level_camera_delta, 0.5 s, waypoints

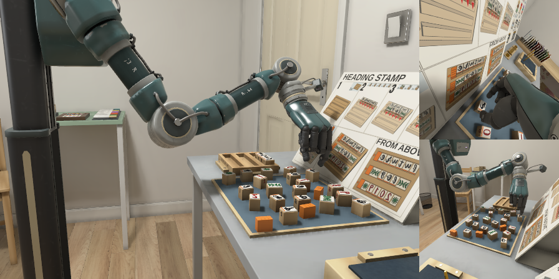R 251 201 765, 1 100 1, 46 0 -89, 17, tips 15 24 124, 15 69 126, 6 44 74, -10 40 66, -21 39 59. Base. Camera 263, 0 20 98, 100 0 0

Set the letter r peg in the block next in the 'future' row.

R501526501500497500501t500499500i500500500m500500500r500500500l500500500 B500500500
